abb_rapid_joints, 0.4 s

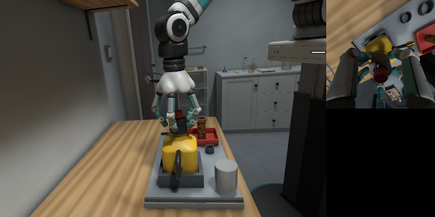R joints -15 51 80 0 49 -152, 669 166 205, 0 -1 -100, -98 22 0, 59, tips 0 -38 146, 36 -11 146, 22 31 146, -22 30 147, -36 -12 146. Torso joints 814. Camera 803 677 415, -17 -94 -30, -97 21 -9
MoveAbsJ [-15.3,50.9,80.0,-0.3,49.3,-152.0], vmax, fine, tool0;
g_MoveTo 59.3;
Set_thumb [0.0,-37.7,146.5];
Set_index [35.8,-11.5,146.5];
Set_middle [22.2,30.8,146.4];
Set_ring [-22.2,30.1,146.8];
Set_little [-35.9,-11.6,146.4];
Set_torso [813.6];

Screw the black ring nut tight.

MoveAbsJ [-15.2,50.6,80.4,-0.1,48.6,-161.9], vmax, fine, tool0;
g_MoveTo 59.7;
Set_thumb [0.0,-37.3,146.3];
Set_index [36.1,-11.7,146.6];
Set_middle [22.3,30.9,146.3];
Set_ring [-22.4,30.4,146.9];
Set_little [-35.1,-11.7,146.7];
